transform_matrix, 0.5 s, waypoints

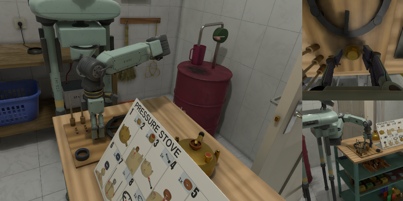R 558 -48 56, -1 0 -100, 100 -6 -1, 58. Base. Camera 1225 -196 563, -76 43 -49, 46 89 7
matrix: 0.063 0.998 -0.005 0.558 0.998 -0.063 0.005 -0.048 0.004 -0.005 -1.000 0.056; gripper: 0.058
base: 0.000 0.000 0.000

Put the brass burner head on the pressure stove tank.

gripper: 0.014
